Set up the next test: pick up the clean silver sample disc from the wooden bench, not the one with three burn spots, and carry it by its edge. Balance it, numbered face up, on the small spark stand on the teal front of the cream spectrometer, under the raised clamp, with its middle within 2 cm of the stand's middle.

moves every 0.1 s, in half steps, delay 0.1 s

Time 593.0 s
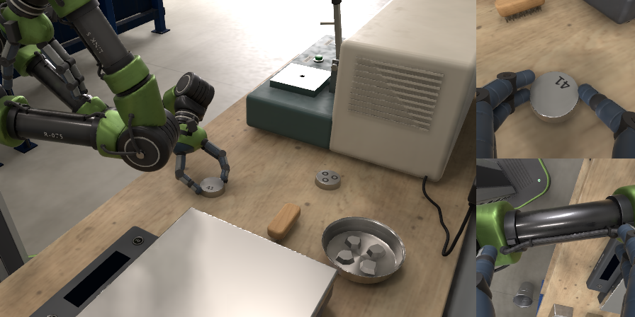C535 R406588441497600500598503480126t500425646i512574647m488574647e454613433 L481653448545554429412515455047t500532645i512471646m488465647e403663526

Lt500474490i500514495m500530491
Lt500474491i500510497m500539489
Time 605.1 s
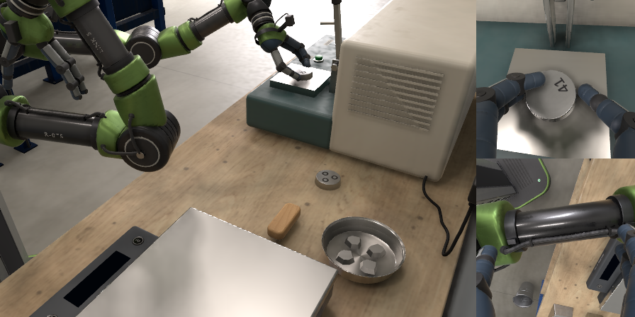C535 R406588441497600500598503480126t500425646i512574647m488574647e454613433 L541621527568567471451513414052t500535645i512477644m488456647e431614557

Lm500500499
Li500493500m500505499
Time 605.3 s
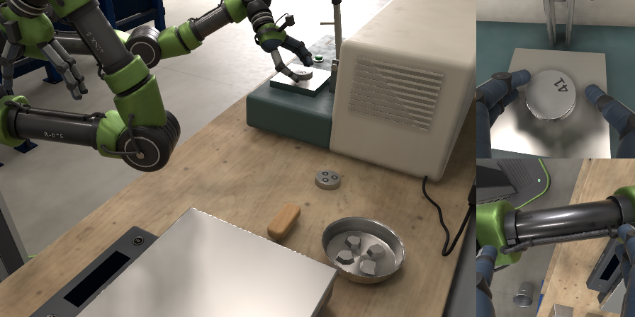C535 R406588441497600500598503480126t500425646i512574647m488574647e454613433 L541621527568567471451513414068t500542645i512463646m488451647e431614557

L496494500t500504500i500493500m500502499
L496486500m500501500
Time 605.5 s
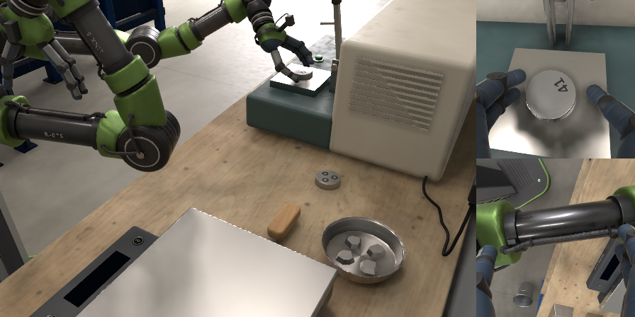C535 R406588441497600500598503480126t500425646i512574647m488574647e454613433 L541621527568567471451513414069t500543645i512460646m488455646e431614557

L494470502t500505500i500494500m500497500
L490452503t500504500
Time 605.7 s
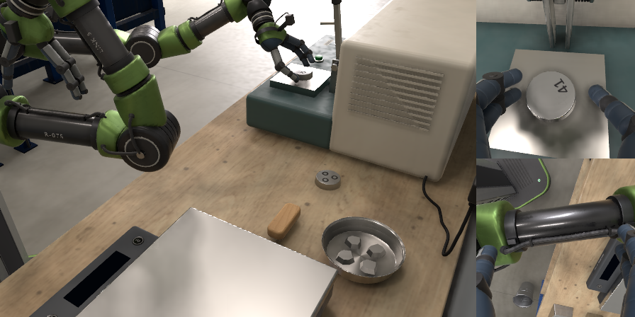C535 R406588441497600500598503480126t500425646i512574647m488574647e454613433 L541620527568567471451513414074t500546645i512456646m488455646e431614557

L476438505t500506500i500494500m500495500
L454432507
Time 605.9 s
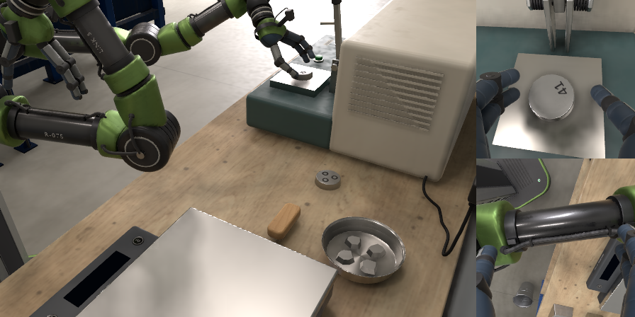C535 R406588441497600500598503480126t500425646i512574647m488574647e454613433 L540616527568567471451513414078t500549645i512453646m488453646e431612557

L424436510t500506500i500494500m500494500
L395444516
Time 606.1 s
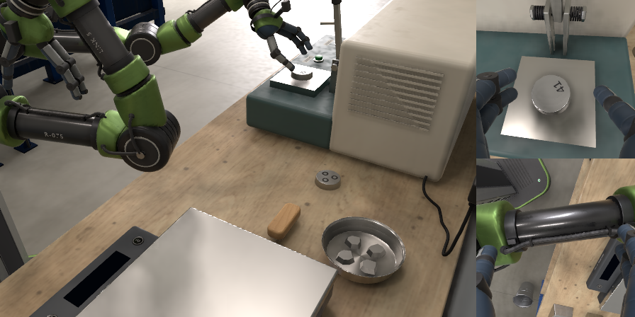C535 R406588441497600500598503480126t500425646i512574647m488574647e454613433 L537610528569567471451513414085t500552645i512450646m488450646e431612557

L377456519t500505500i500494500m500494500
L369468519t500504500
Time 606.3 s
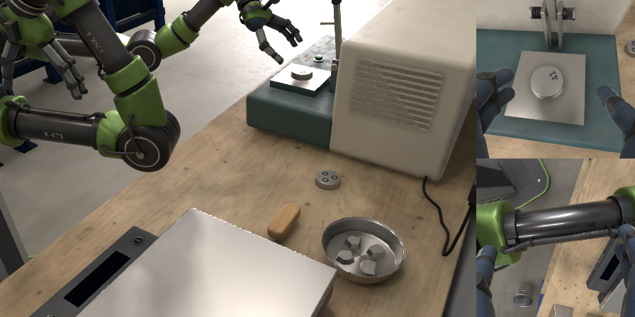C535 R406588441497600500598503480126t500425646i512574647m488574647e454613433 L528606529569567471452513413091t500555645i512447646m488447646e430617558

L381480517
L404486511
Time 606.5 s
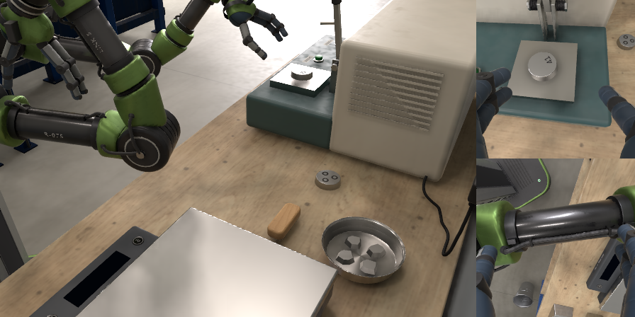C535 R406588441497600500598503480126t500425646i512574647m488574647e454613433 L518603530569566472452513413096t500557646i512444646m488444647e429625559

L436492508500500500500
hold
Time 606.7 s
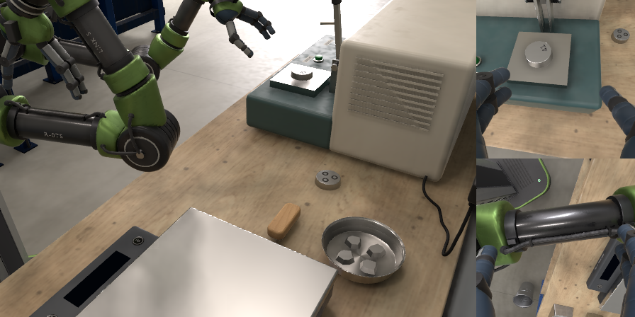C535 R406588441497600500598503480126t500425646i512574647m488574647e454613433 L511602531569566472452513413097t500558646i512444646m488443647e427630560

L484500503
hold
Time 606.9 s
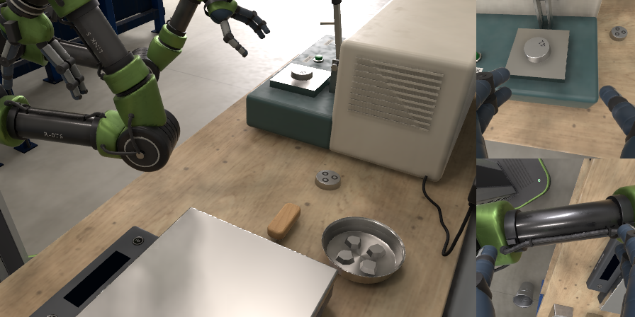C535 R406588441497600500598503480126t500425646i512574647m488574647e454613433 L508602531569566472452513413097t500558646i512443646m488443647e427632560

hold
hold
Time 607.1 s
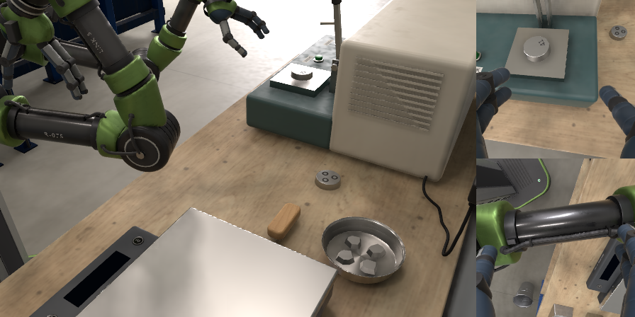C535 R406588441497600500598503480126t500425646i512574647m488574647e454613433 L508602532569566472452513413097t500558646i512443646m488443647e427632560

hold
hold
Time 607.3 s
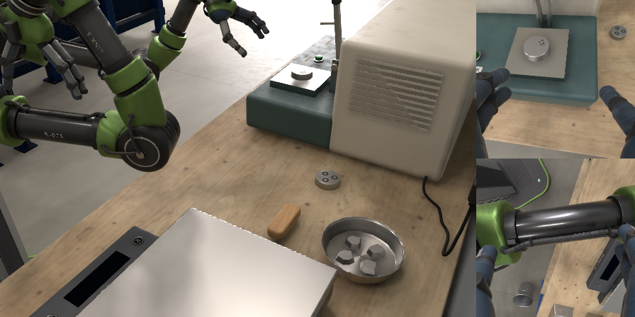C535 R406588441497600500598503480126t500425646i512574647m488574647e454613433 L508602532569567472452513413097t500558646i512443646m488443647e427632560

hold
hold
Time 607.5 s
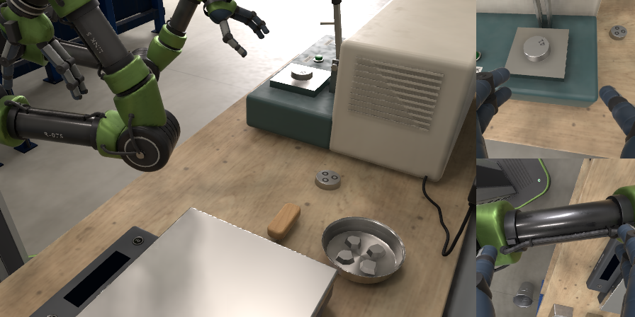C535 R406588441497600500598503480126t500425646i512574647m488574647e454613433 L508602532569567472452513413097t500558646i512443646m488443647e427632560

hold
hold
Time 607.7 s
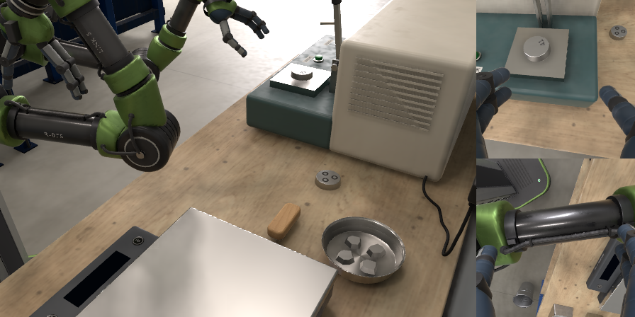C535 R406588441497600500598503480126t500425646i512574647m488574647e454613433 L508602532569567472452513413097t500558646i512443646m488443647e427632560

done
